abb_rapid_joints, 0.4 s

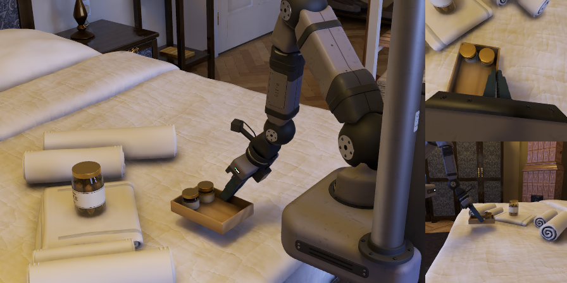R joints 24 42 130 153 27 6, 489 -129 138, 57 -3 -82, -4 -100 0, 5. Torso joints 630. Camera -457 1081 1033, 57 -70 -44, -78 -63 -2
MoveAbsJ [24.0,41.8,130.4,153.3,27.4,5.8], vmax, fine, tool0;
g_MoveTo 5.1;
Set_torso [630.4];

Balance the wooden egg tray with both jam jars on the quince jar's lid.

MoveAbsJ [16.1,27.9,129.4,152.9,13.1,18.5], vmax, fine, tool0;
g_MoveTo 0.0;
